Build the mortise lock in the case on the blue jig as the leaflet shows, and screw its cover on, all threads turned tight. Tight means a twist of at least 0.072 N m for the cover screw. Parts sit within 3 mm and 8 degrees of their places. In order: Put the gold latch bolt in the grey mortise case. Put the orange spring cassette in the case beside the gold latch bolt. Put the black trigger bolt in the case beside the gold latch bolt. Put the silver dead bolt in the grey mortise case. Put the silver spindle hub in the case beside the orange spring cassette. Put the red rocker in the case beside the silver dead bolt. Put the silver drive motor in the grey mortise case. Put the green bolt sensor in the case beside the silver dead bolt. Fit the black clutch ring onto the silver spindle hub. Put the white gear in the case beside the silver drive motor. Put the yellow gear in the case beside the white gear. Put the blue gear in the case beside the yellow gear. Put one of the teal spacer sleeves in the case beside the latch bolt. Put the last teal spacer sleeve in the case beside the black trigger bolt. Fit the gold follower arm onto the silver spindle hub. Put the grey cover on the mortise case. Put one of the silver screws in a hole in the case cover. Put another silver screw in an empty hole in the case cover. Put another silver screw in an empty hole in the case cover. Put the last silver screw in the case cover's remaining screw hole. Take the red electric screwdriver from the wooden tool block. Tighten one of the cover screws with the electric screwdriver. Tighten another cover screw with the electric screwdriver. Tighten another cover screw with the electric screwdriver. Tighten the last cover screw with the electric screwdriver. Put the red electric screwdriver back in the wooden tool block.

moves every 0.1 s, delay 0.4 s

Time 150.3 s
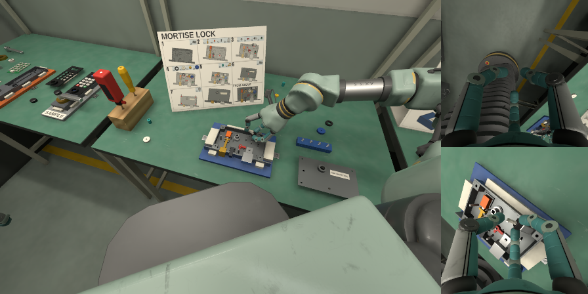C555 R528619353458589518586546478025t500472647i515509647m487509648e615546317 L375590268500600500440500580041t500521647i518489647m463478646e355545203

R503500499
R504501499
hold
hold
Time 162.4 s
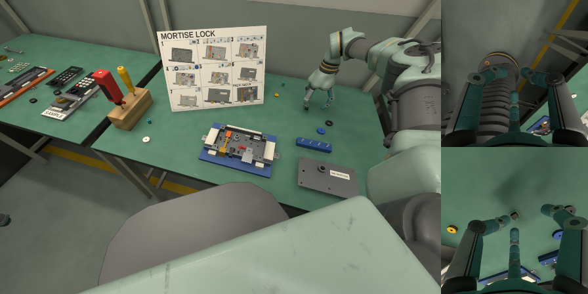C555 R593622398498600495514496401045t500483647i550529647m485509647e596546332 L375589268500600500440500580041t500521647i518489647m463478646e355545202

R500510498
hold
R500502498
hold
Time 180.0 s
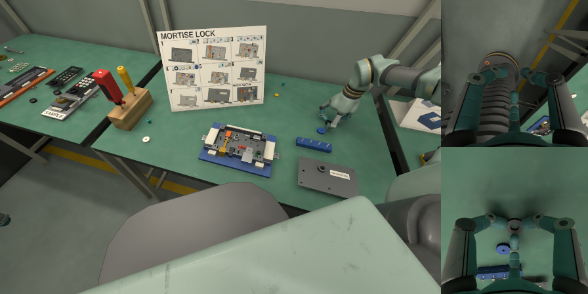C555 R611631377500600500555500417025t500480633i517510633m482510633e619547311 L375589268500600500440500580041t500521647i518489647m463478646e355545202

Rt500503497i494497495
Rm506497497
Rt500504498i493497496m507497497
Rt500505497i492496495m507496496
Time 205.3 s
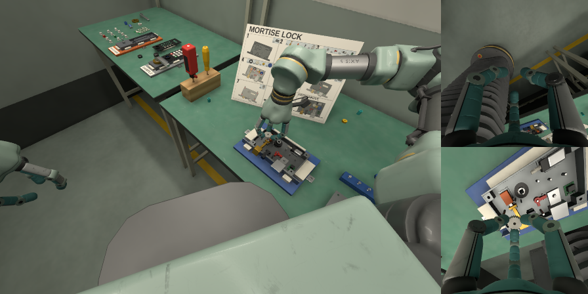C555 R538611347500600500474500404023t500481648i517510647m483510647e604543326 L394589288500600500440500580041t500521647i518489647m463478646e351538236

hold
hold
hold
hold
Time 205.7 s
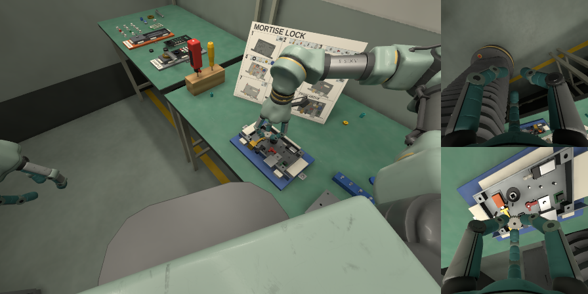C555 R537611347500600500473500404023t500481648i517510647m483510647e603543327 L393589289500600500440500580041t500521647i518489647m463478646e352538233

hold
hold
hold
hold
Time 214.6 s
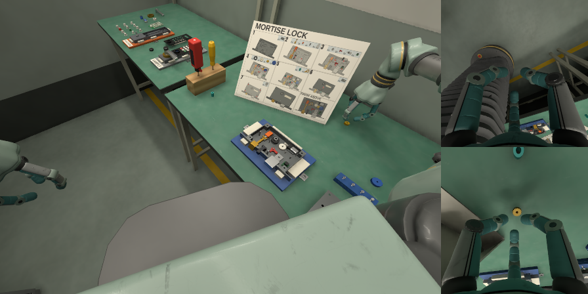C555 R628622377499600499491499400026t500479647i518511646m482510646e621547308 L394589288500600500440500580041t500521647i518489647m463478646e353538231

hold
hold
hold
hold
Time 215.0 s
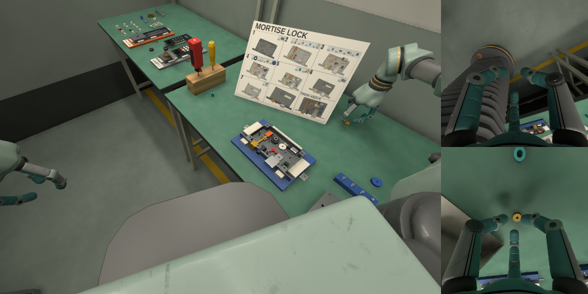C555 R629623377500600500492500400026t500479647i518511646m482510646e621548308 L394589288500600500440500580041t500521647i518489647m463478646e353538231

hold
hold
hold
R498498498
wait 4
R500499498
R501500496
R502501494
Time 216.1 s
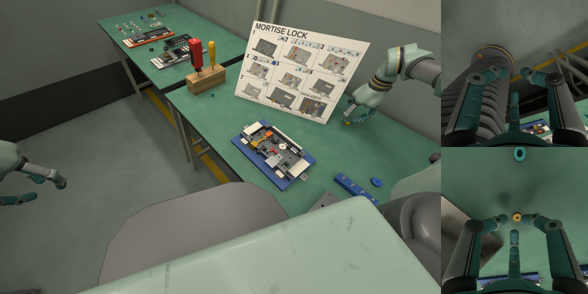C555 R628623377500600500492500400026t500479647i518511646m482510646e621548308 L394589288500600500440500580041t500521647i518489647m463478646e353538231

R502503494
R501504496
R501506497
R500506498
R500507499
R499506499
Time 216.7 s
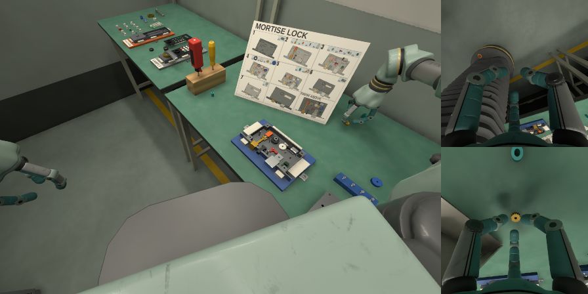C555 R629624376500600500492500400026t500479647i518511646m482510646e622548307 L394589288500600500440500580041t500521647i518489647m463478646e353538231

R499506499
R499505499
hold
hold
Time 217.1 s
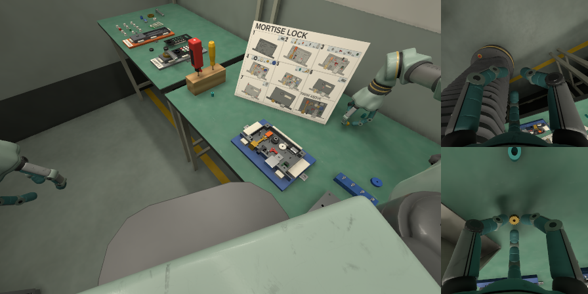C555 R629626375500600500492500400026t500479647i518511646m482510646e622549307 L394589288500600500440500580041t500521647i518489647m463478646e353538231

R500498499
hold
hold
hold
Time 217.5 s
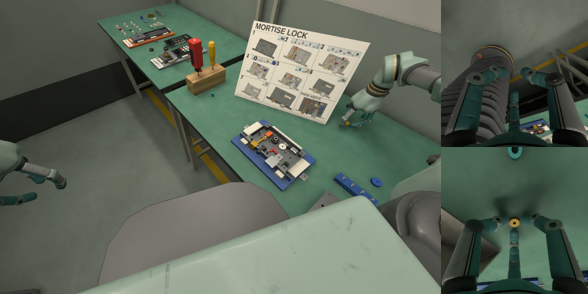C555 R629628376500600500492500400026t500479647i518511646m482510646e622550308 L394589288500600500440500580041t500521647i518489647m463478646e354538231

Rt500499500
hold
Rt500501500i500500501m501500500
Rt500505500i497498500m504498500
R499498498i496498500
R499499498t500505500i496498500m504498500
Rt500505500i496498500m504498500
Rt500505500i496498500m504498500
Rt500501500i499499500m501499500
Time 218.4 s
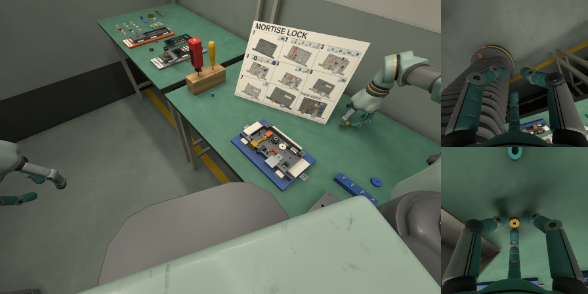C555 R629628376500600500492500400022t500482647i517510646m483509647e622550308 L394589288500600500440500580041t500521647i518489647m463478646e353538231

R500500499t500503498i495497497m505497497
Rt500505497i493496496m507496496
Rm506496496
Ri495497497
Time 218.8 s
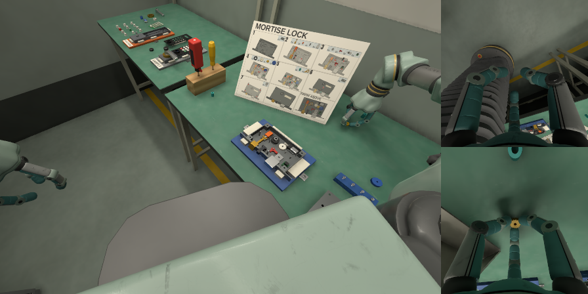C555 R629628376500600500492500400015t500485647i514508647m487508647e622550308 L394589288500600500440500580041t500521647i518489647m463478646e354538231

Rm505497497
R499500499
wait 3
R500500498
hold
hold
Rt500500501i499499500m502499500
Rm501499500
hold
Rt500501499
Rm502498499
hold
hold
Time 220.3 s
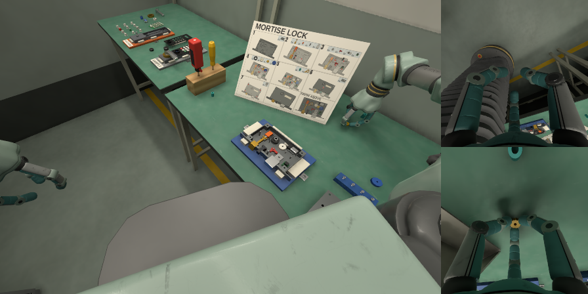C555 R629628376500600500492500400015t500486647i515509647m486508647e622550308 L394589288500600500440500580041t500521647i518489647m463478646e354538231

hold
hold
R500499499
R500498499
R500496499
R499493499
R499490499
R499488499t500501500
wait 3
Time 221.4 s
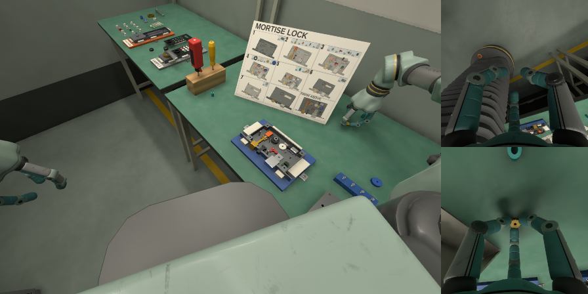C555 R629628375500600500492500400016t500485647i515508647m486508647e622550308 L394589288500600500440500580041t500521647i518489647m463478646e353538231

hold
R500496499
R499492499
R498483498
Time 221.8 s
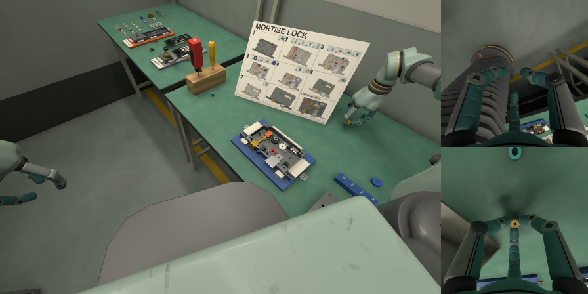C555 R629625375500600500492500400016t500485647i515508647m486508647e622549307 L394589288500600500440500580041t500521647i518489647m463478646e353538231

R495474496
R486467491500499500500
R474464485
R460470479500498500500
R451479474500498500500
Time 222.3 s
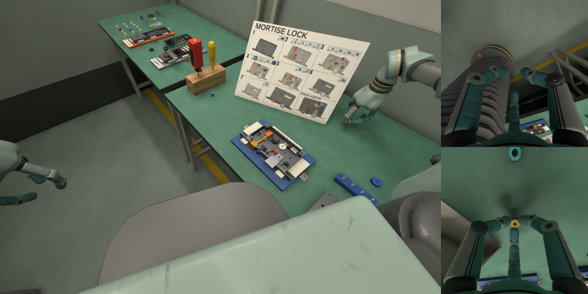C555 R629623375500600500492500400016t500485647i515508647m486508647e623548306 L394589288500600500440500580041t500521647i518489647m463478646e353538231

R445488471500497500500
R443494469500497500500
R442497469500497500500
R441498469500497500500
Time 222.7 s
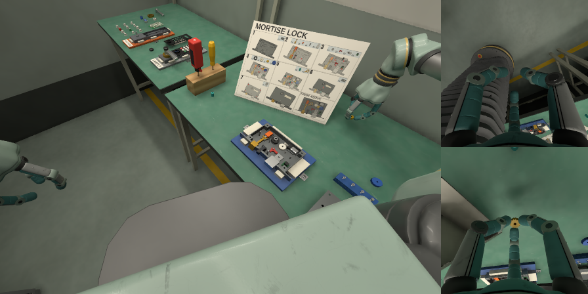C555 R622614372500600500493500400016t500485647i515508647m486507647e626546300 L394589288500600500440500580041t500521647i518489647m463478646e353538231

R441498469500497501500
R441498468500497501500
R441498468500497501500
R441498468
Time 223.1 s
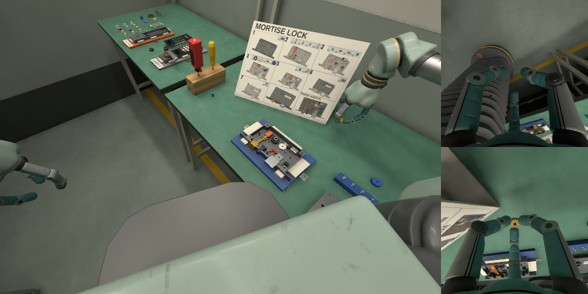C555 R605612363500600501496501400016t500485647i515508647m486507647e629546296 L394589288500600500440500580041t500521647i518489647m463478646e353538231

R442499469499497500500
R442499469e488495519
R442500469499497501500e486495523
R443501469500497501500e484495526
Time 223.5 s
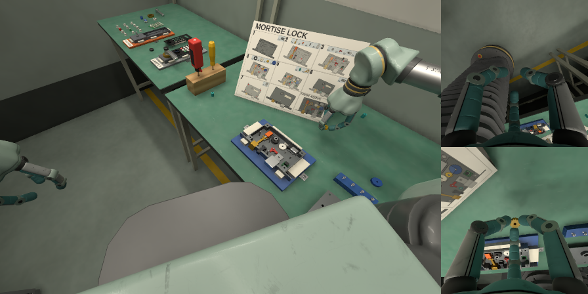C555 R588612354500600501499501400016t500485647i515508647m486507647e629546297 L394589288500600500440500580041t500521647i518489647m463478646e354538231

R447506471e481496528
R453511474e481499528
R465516480e483503524
R478519487
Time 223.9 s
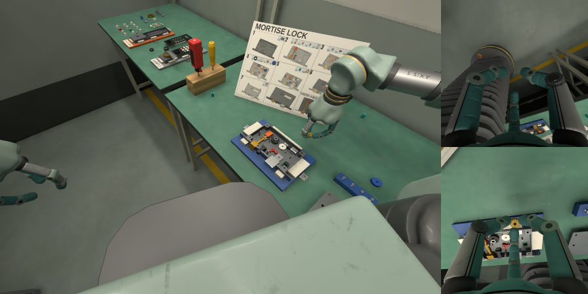C555 R571612345500600500502500400016t500485647i515508647m486507647e625545303 L394589288500600500440500580041t500521647i518489647m463478646e354538231

R489516493
R496511497
R499506498
R500502499500499500500
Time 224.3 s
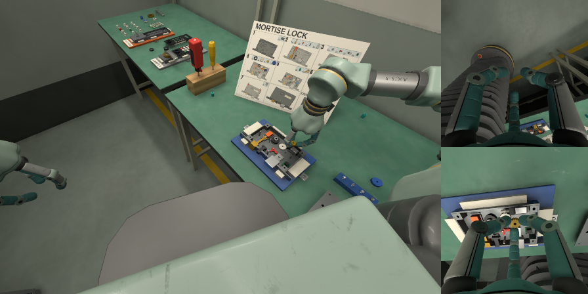C555 R558615338500600501504501400016t500485647i515508647m486507647e621545309 L394589288500600500440500580041t500521647i518489647m463478646e354538231

R500500499
hold
hold
hold
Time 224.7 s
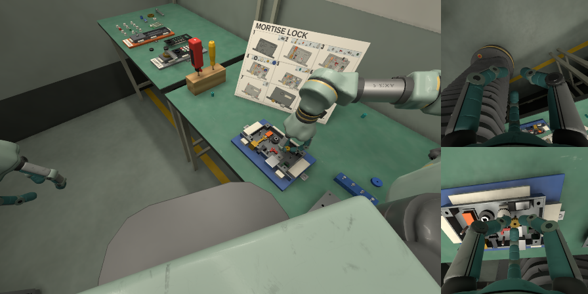C555 R555619337500600500504500400016t500485647i515508647m486507647e620546311 L394589288500600500440500580041t500521647i518489647m463478646e354538231

hold
R501499499
hold
hold
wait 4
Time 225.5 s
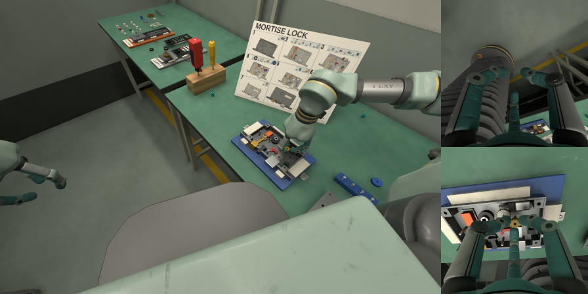C555 R556619337500600500504500400016t500485647i515508647m486507647e620546311 L394589288500600500440500580041t500521647i518489647m463478646e354538231

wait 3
R501500499502500499500
R501501499
R501502499
R500503499
R500504499
R500504499
R500503499
hold
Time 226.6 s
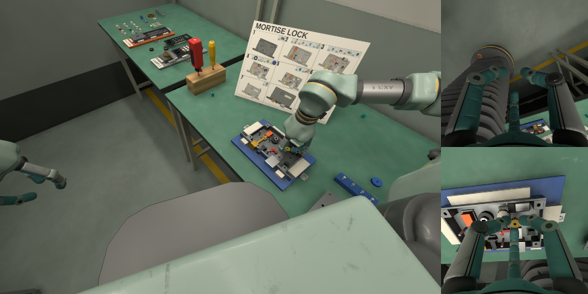C555 R556620337501600502504502400016t500485647i515508647m486507647e620547311 L394589288500600500440500580041t500521647i518489647m463478646e354538231

hold
hold
hold
Rt500501500i499499500m501499500
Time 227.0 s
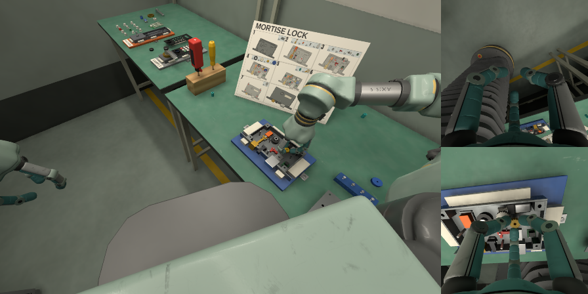C555 R556621337501600502504502400016t500485647i515508647m486507647e620547311 L394589288500600500440500580041t500521647i518489647m463478646e354538231

Rt500499500i499500500m501500500
Rt500498500i501501500m499501500
Rt500497500i503502500m497501500
Rt500496500i503501500m497502500
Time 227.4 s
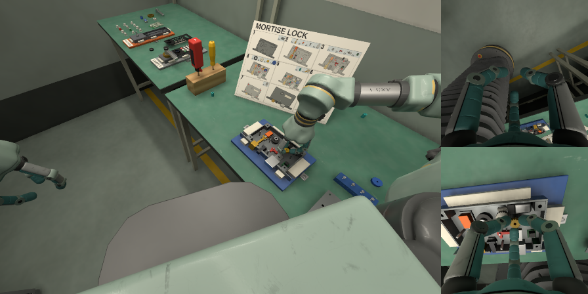C555 R556621337501600502504502400016t500485647i515508647m486507647e619547311 L394589288500600500440500580041t500521647i518489647m463478646e354538231

Ri501501500m498501500
hold
Rt500497500
hold
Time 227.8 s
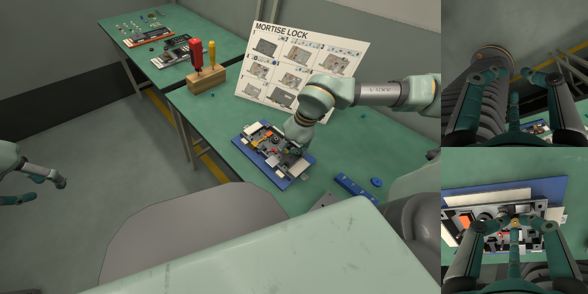C555 R556621337501600502504502400018t500483647i515509647m485508647e619547311 L394589288500600500440500580041t500521647i518489647m463478646e354538231

Rt500496501
R500498499
R500495499
R500491499
R500485500t500497501
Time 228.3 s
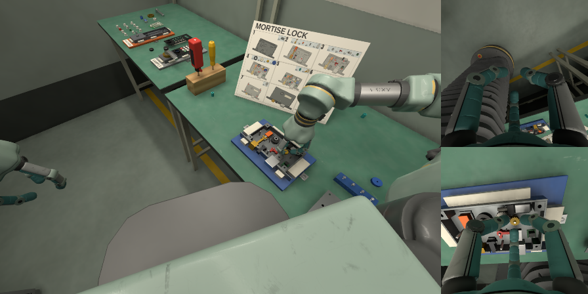C555 R556621337501600502504502400022t500481646i517510647m484509647e619547311 L394589288500600500440500580041t500521647i518489647m463478646e354538231

R500482499t500501500
R500481499t500502500
R500484498
R501489498
Rt500501499
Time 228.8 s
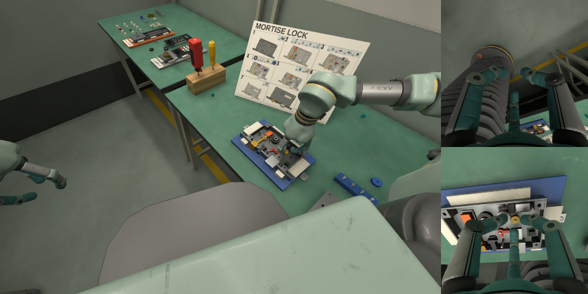C555 R556619337501600502504502400024t500478647i517510647m484509647e620546311 L394589288500600500440500580041t500521647i518489647m463478646e354538231

hold
hold
hold
hold
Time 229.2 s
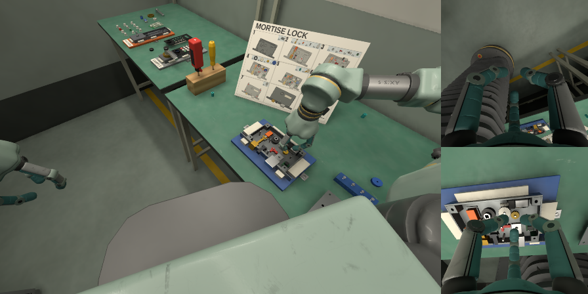C555 R556615337501600502504502400023t500480647i517510647m484509647e620545310 L394589288500600500440500580041t500521647i518489647m463478646e354538231

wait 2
R494494502t500492500i507504500m493505500
R486489505501501500500
R470484511501502500500i506503500m494504500
R457484516500503500500
R458489515
R468496512
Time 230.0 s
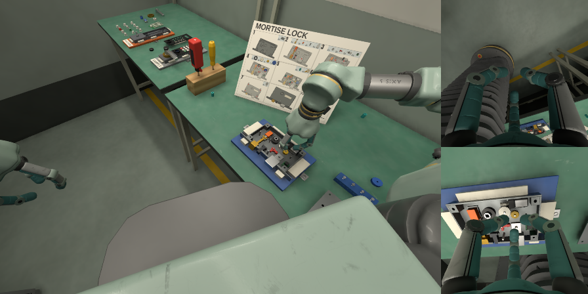C555 R556614337501600502504502400025t500479646i518511647m482510647e620545310 L394589288500600500440500580041t500521647i518489647m463478646e354538231

R482500505
hold
hold
hold
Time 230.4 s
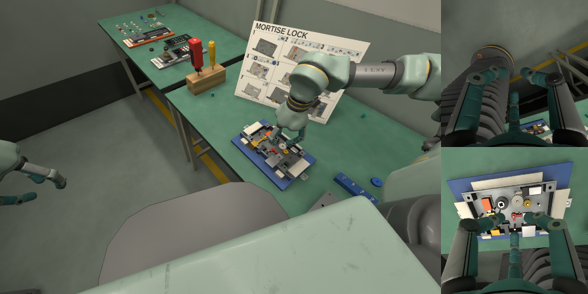C555 R544610341501600502502502400038t500473646i524514647m477514647e610543321 L394589288500600500440500580041t500521647i518489647m463478646e354538231

hold
hold
B500500497
B500502488
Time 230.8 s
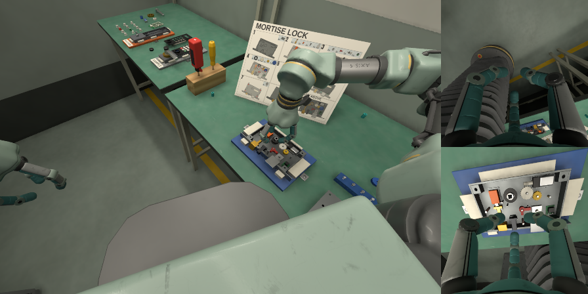C555 R541611342501600502501502400039t500473646i524514647m476514647e608543323 L394589288500600500440500580041t500521647i518489647m463478646e354538231

B499504473
B499506458
B498508445
B498510435
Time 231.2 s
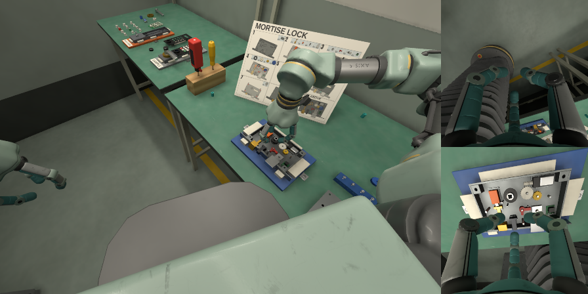C555 R541611342501600502502502400039t500473646i524514647m476514647e608543323 L394589288500600500440500580041t500521647i518489647m463478646e354538231

B498511427
B498511422
B498512419
B498512419
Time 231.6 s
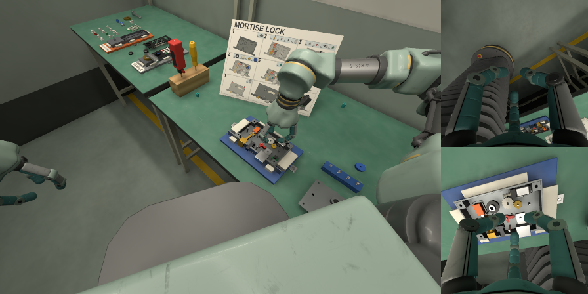C555 R541611342501600502502502400039t500473646i524514647m476514647e606543325 L394589288500600500440500580041t500521647i518489647m463478646e354538228

B498511422
B498510429
B499509438
B499508450
